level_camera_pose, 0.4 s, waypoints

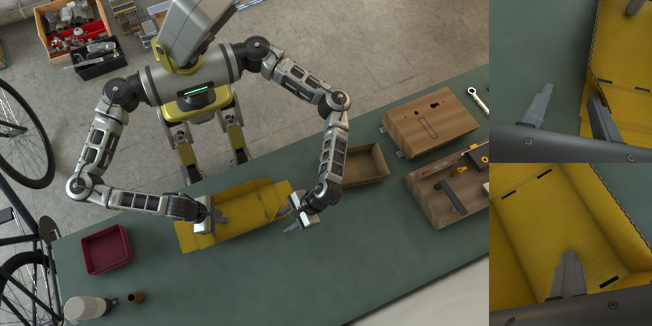R -109 1063 248, 54 84 2, 5 -1 -100, 0. L 91 1045 237, -53 82 -21, -36 1 93, 46. Base. Camera 1081, -3 92 39, 100 4 0
R473766312554584502505499400000 L523761309447582479464501593046 B500500500

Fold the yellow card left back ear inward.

R473768312553585503505500400000 L512762311446582480465500594036
